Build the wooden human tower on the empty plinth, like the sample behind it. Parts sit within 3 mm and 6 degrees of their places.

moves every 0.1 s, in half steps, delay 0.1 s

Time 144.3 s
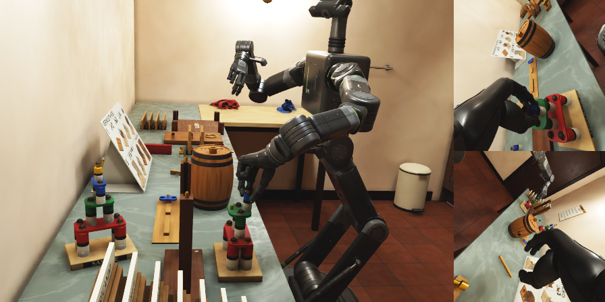C517 R510571698468593485513489401039t515520624i524573626m506574626r490540566l479539560e543580779 L518607500470595492547508412016t515470624i524440626m506438625r490457556l478458551e592556536

Lt500501500i500499500m500499500
Lt500501500m500499500
Lt500502500i500498500m500498500
Lt500502500i500497500m500498500
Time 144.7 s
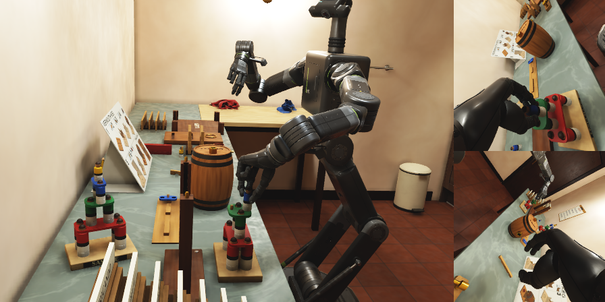C517 R510571698468593485513489401039t515520624i524573626m506574626r490540566l479539560e543580779 L518607500470595492547508412019t515472624i524439626m506437625r490457556l478458551e592556536

L501496503t500504500i500495500m500496500
Lt500506500i500490500m500493500r500501502l500500503
Lt500504500i500492500r500502506l501502505
Lr500501504l501502506
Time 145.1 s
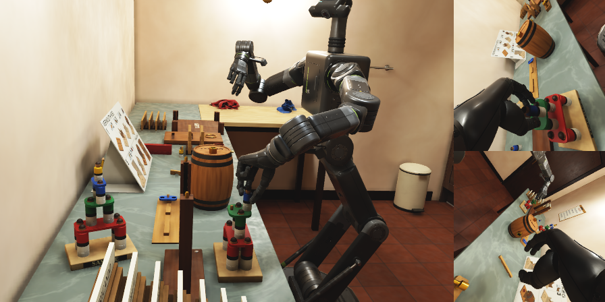C517 R510571698468593485513489401039t515520624i524573626m506574626r490540566l479539560e543580779 L518607500470595492547508412029t515476624i524432626m506432625r490457556l478458552e592556536

Li500499500r500501506l500501503
Lr500501505l500500502
Lm500499501r500502503l500500502
Lr500500502
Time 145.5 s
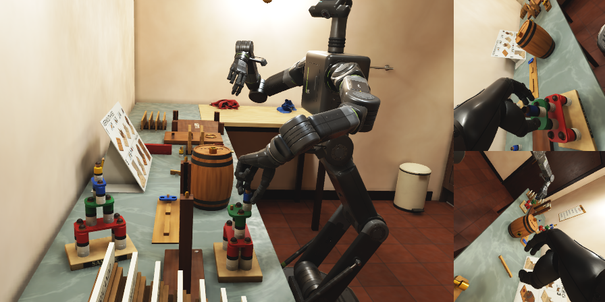C517 R510571698468593485513489401039t515520624i524573626m506574626r490540566l479539560e543580779 L518607500470595492547508412035t514478624i524428626m506429625r490459564l478460557e592556536

Lr500500501
Ll501501501
hold
L501496503t501501500i500499500m500499500
L501484503t501507500i500494500m500493500
L500466504i500493500
L494448508498498499500
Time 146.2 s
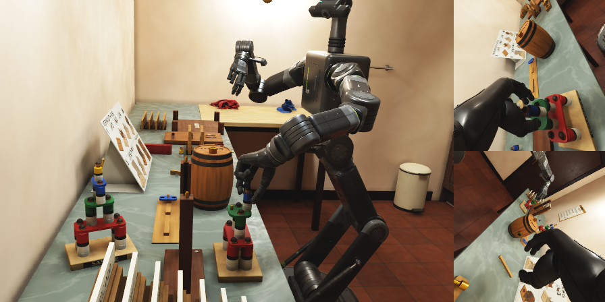C517 R510571698468593485513489401039t515520624i524573626m506574626r490540566l479539560e543580779 L518606500470595492547508412040t515480624i524426626m506426626r490460566l479461559e592556536

L485438517500494496500
L462438537502484492500
L438448559502476487500
L424460574503470486500e486492502
